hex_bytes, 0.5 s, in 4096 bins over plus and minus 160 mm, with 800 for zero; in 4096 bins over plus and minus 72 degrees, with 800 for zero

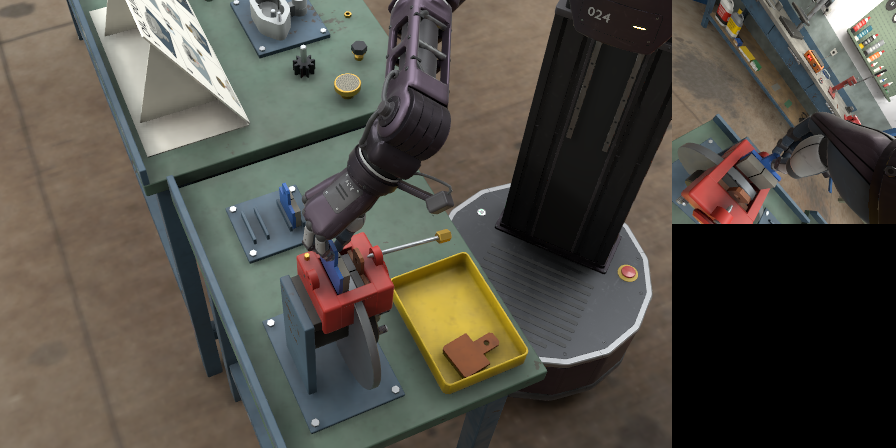R -5 861 590, -6 99 12, -86 1 -50, 0, tips 13 33 105, 20 47 105, 5 45 106, -8 36 47, -18 35 43. Base. Camera 1952, 0 81 59, 100 0 0

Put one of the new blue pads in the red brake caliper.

7C98038E07F28797FFFFF800800800800800800800800800800800800800800800800800800
